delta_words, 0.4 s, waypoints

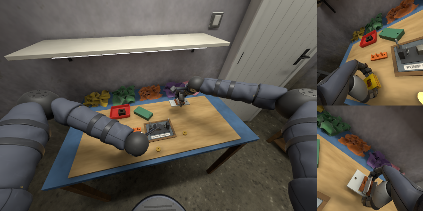R 135 456 520, 0 100 0, -20 0 98, 53, tips 15 13 125, 23 81 125, 6 81 126, -10 43 56, -22 41 51. L -124 505 244, 0 100 0, 66 0 -75, 35, tips 16 -21 124, 24 -71 125, 6 -71 125, -9 -41 57, -21 -40 52. Base. Head -2 43. Camera 566, 0 69 73, 100 0 0

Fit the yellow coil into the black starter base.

R right 1 near 1 close 15t502522496i499488499m500490498r500500500l500500500 L right 2 up 8 away 2 tipaway 0 close 15t502479495i499510498m499511497r499498499l500499499 B501500500 E499500
